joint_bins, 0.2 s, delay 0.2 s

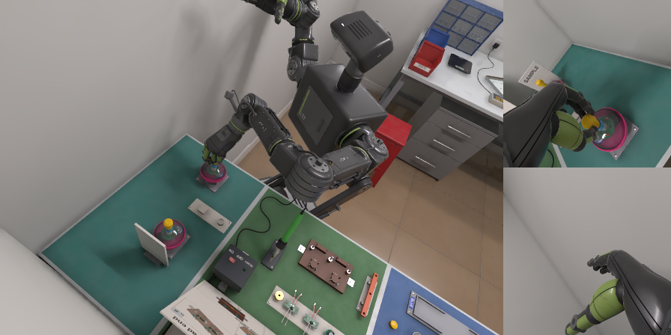R joints 11 135 52 138 -131 58 -2, 340 -99 568, 71 70 5, 62 -66 43, 96, tips 15 -12 123, 21 106 124, 4 106 125, -13 107 122, -28 104 102. L joints 107 18 -98 111 69 -92 106, 454 16 124, -1 1 -100, -97 -23 1, 17, tips 16 -32 123, 23 -63 125, 6 -64 124, -10 -41 64, -21 -39 58. Torso joints 312. Base. Camera 682 552 856, -36 -50 -79, -91 36 19

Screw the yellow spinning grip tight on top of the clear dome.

128 128 128 128 128 128 128 255 128 128 128 128 128 128 128 128 128 128 128 128 128 128 128 119 149 135 123 148 173 34 3 128 129 129 128 129 128 128 128 128 128 128 127 128 128 128 128 128 128 128
